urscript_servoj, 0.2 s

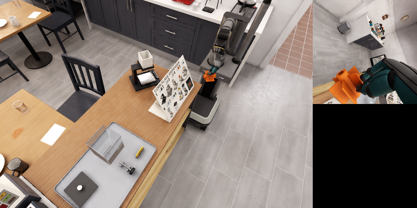R joints -2 13 5 65 2 55 -31, 580 62 1267, 25 -24 -94, 85 51 9, 0, tips 12 33 105, 20 43 106, 5 46 105. Torso joints 576. Base. Camera 1379 175 1991, -49 -29 -82, -53 85 2
servoj([-0.0303, 0.2333, 0.0898, 1.1432, 0.0269, 0.9636, -0.5396])
rq_move(255)
set_thumb([0.012, 0.033, 0.105])
set_index([0.020, 0.043, 0.106])
set_middle([0.005, 0.046, 0.105])
set_torso([0.576])
set_base([0.000, 0.000, 0.0000])

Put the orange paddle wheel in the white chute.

servoj([-0.0246, 0.2324, 0.0892, 1.1438, 0.0339, 0.9640, -0.5465])
set_thumb([0.014, 0.042, 0.102])
set_index([0.019, 0.039, 0.105])
set_middle([0.005, 0.042, 0.103])
set_base([0.000, -0.020, 0.0000])
